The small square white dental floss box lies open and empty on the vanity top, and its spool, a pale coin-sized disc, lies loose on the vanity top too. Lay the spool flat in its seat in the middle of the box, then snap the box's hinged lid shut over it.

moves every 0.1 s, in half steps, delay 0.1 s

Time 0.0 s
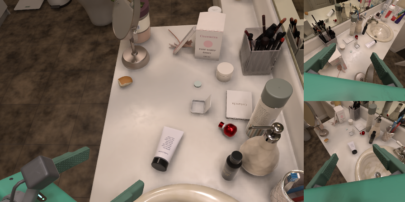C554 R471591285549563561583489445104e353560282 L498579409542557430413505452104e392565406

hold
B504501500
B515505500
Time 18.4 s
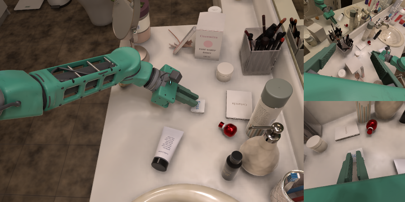C554 R517653353579559483479500402012e418562304 L536579418542557430412505452104e430566416

R443428506500500500540
R438436503500502500540
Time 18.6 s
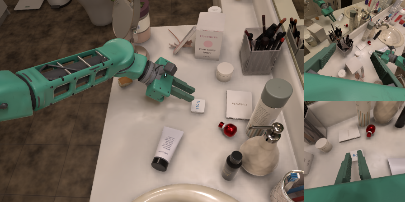C554 R512645354579559484480500402022e414560301 L536579418542557429412506452104e430566416

R446444504500500500540
R462458503500500500540
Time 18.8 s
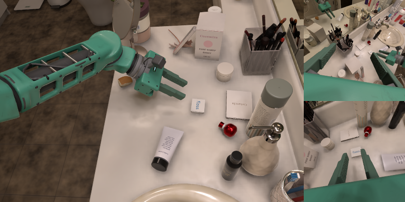C554 R506639354579559484480500402039e410559296 L536579418542557429412505452104e430566416

R474472502500500500536
R487486501
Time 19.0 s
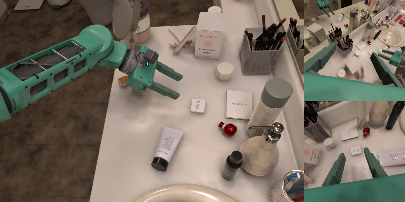C554 R503635355579559484480501402057e407558293 L536579418542557429412505452104e430566416

hold
hold
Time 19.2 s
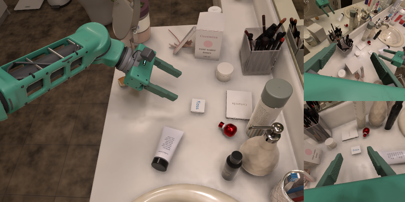C554 R502634355579559484480501402075e406557292 L536579418542557430412505452104e430566416

hold
hold
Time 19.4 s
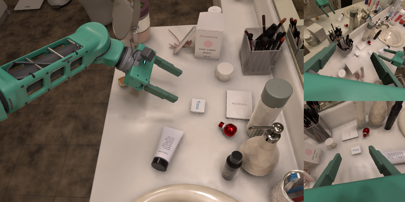C554 R502634355579559484480501402080e406557292 L536579418542557430412505452104e430566416

hold
hold
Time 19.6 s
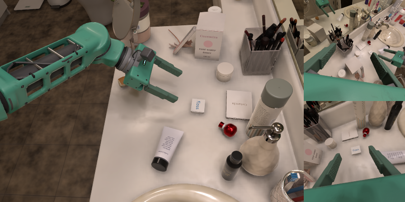C554 R502634355579559484480501402080e406557292 L536579418542557430412506452104e430566416

hold
hold
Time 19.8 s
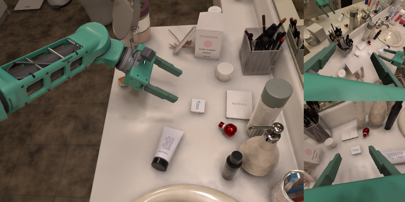C554 R502634355579559484480501402080e406557292 L536579418542557430412505452104e430566416

hold
hold
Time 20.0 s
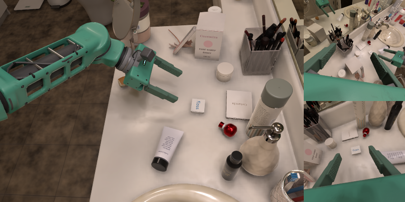C554 R502634355579559484480501402080e406557292 L536579418542557430412505452104e430566416

done
